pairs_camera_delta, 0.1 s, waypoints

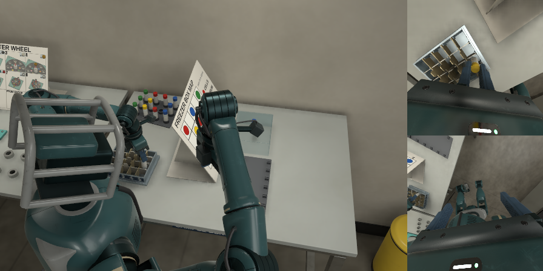R 32 99 888, 2 73 68, 47 59 -66, 110. L -226 77 1440, 14 68 72, 51 57 -64, 19. Base. Camera 1122, -2 -73 -68

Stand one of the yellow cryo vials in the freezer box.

R: position x=+0 y=+0 z=+1 | L: position x=+0 y=+15 z=+14 rotation rx=+0.6 ry=-0.3 rz=-0.2 grip=-6 | base forward=+0 left=-1 turn_left=+0.0
